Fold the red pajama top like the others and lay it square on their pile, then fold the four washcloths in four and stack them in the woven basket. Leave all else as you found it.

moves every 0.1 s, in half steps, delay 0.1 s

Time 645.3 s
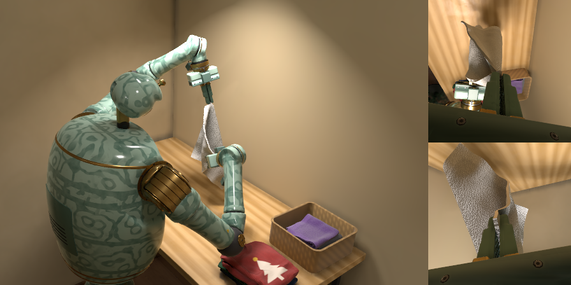C526 R512709632475553581407509465003e526727532 L504658655529595492589476538003e429647671

R513488459480496482500 L471518493503490505500
R513486459480496482500 L470518491503490505500
R511484459480498482500 L469520490503488505500
R506482459483498482500e535450495 L468522488503490505500
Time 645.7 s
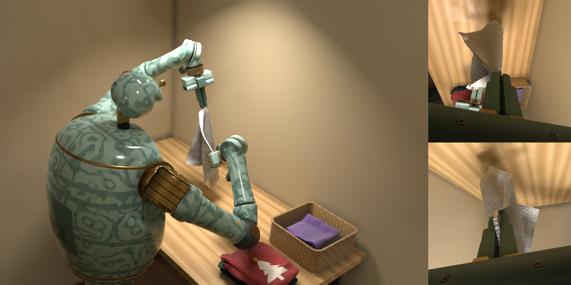C526 R516706623481567572409516461003e536717529 L498662654527596498587477544003e424648673

R503482459483496482500e532448497 L468522488503490505500
R503482459479496483500e535440498 L468524485503490505500
R503480462479496483500 L470526484503492505500
R501480463479496483500 L470524484503492505500
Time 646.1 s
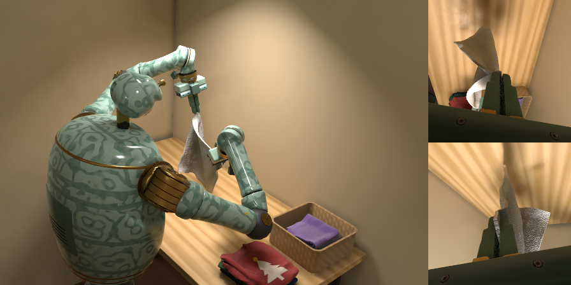C526 R517702614490578561412522457003e544705528 L491668652524597503584478550003e419648675

R498480462480496485500 L469526483502492503500
R494480463480496485500 L468526481502492503500
R492480464478496486500 L470526481502494503500
R492480467478496486500 L470526481502494503500
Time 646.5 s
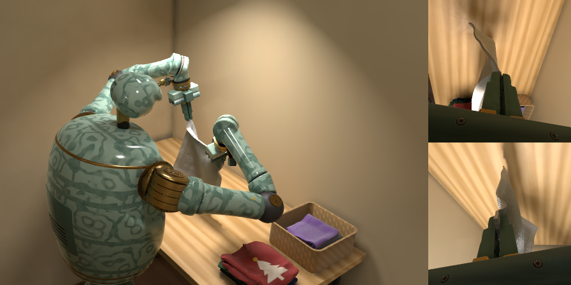C526 R517698606499587548417526451003e551690528 L484674648521598507581479555003e414649676

R491480470479496487500 L472526480502492503500
R490480471480496489500 L475524481502494503500
R486482473482498491500 L476522480502494503500
R484484477483498492500 L476520480
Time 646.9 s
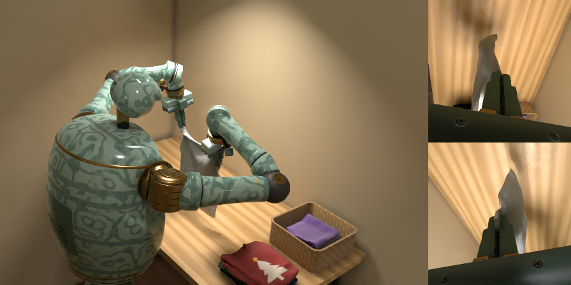C526 R515693599507594534421526445003e553673530 L478680644518598510579479558003e411649677

R485486479483496492500 L479520483501496502500
R488488482484496494500 L483518485501496502500e499510503
R489490483487498495500 L484514487501496502500
R490490485489498495500 L487512487501496502500
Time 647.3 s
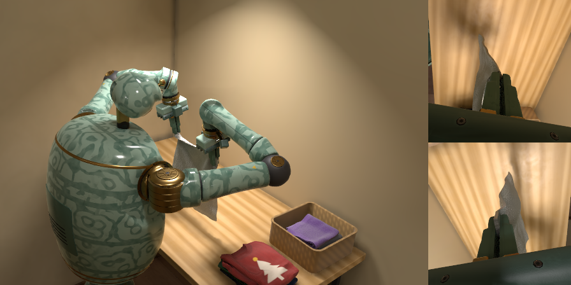C526 R511690594512597522423523440003e552662532 L474685640517598512577479560003e410650677

R491490487489498495500 L488510489
R493492490491498497500e494482509 L489510491500498500500
R493494493493498497500e497492507 L493508493500498500500
L497504495
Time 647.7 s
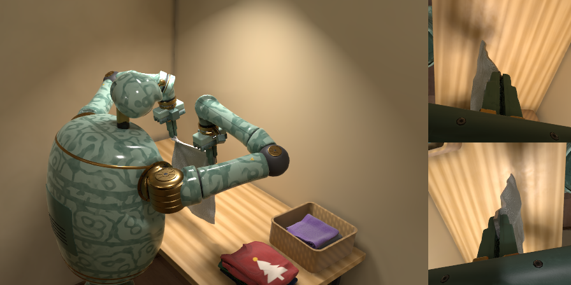C526 R509688592515598515425521438003e550655534 L471688638516598513576479562003e409651677

L498500497
hold
hold
hold
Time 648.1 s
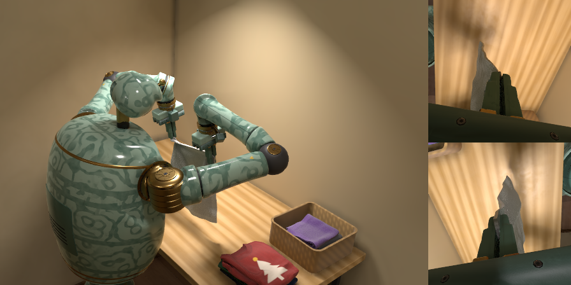C526 R509688591516598513425521437003e550655535 L470688637516598513576480562003e409651677

hold
hold
hold
hold
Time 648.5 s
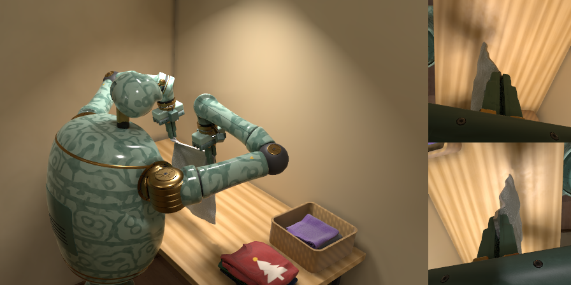C526 R509688591516598513425521437003e550655535 L470688637516598513576480562003e409651677

hold
L500498500502498499500
hold
hold
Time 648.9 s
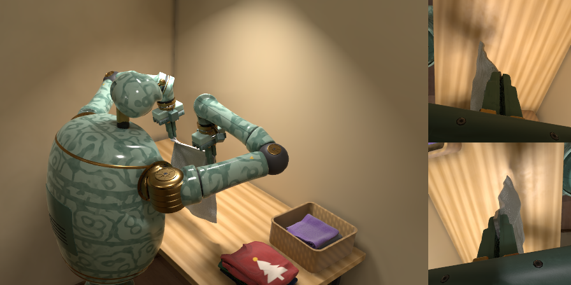C526 R509688591516598513425521437003e550655535 L471688638516598513575479562003e409651677

hold
hold
hold
hold
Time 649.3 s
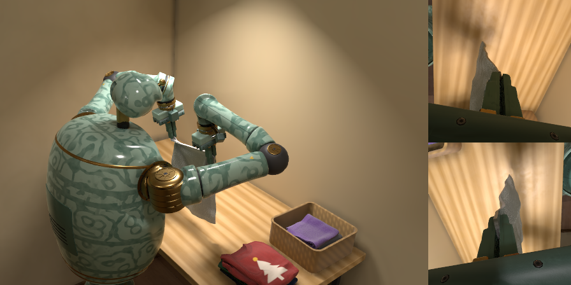C526 R509688591516598513425521437003e550655535 L471688638516598514575479563003e409651677

hold
hold
hold
hold
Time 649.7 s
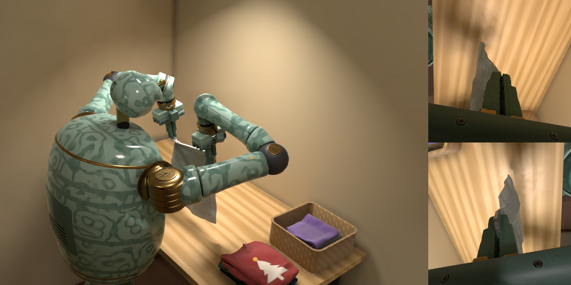C526 R509688591516598513425521437003e550655535 L471688638516598514575479563003e409651677

hold
hold
R497506495 L495504496
R492516491 L490506492
R490520490 L488508493
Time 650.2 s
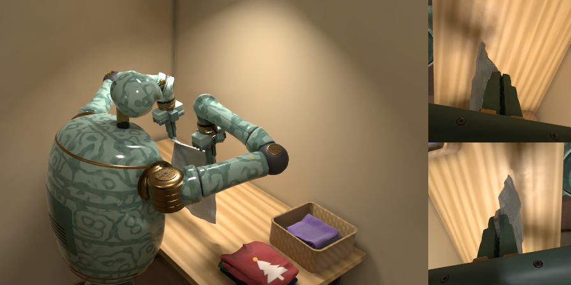C526 R509689591516598513425521437003e550655534 L470688637516598514575479563003e409651677

R492522491 L489510495
R493526493 L491514494
R494528492 L494516495
R495530493 L495518496
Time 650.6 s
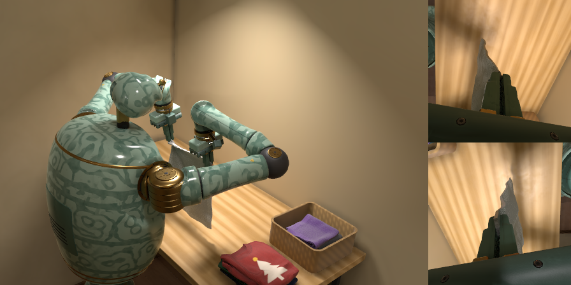C526 R507694589516598513425521437003e551658535 L468691636516598514575479562003e408652678

R497532495 L496522498
R500534500 L499526503
R505536504e503538501 L505530507
R514538510e499546503 L515536514
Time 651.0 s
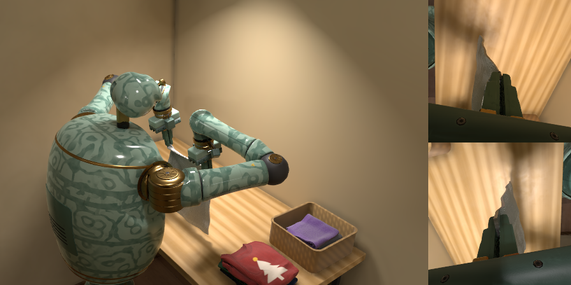C526 R507702589516598513425521437003e551664535 L468696636516598514575479563003e408655679

R522538519e500548500 L525540522
R526536524e499546498 L530540526
R527534522e498544497 L531536527
R529532524502500499500e496544498 L534534528
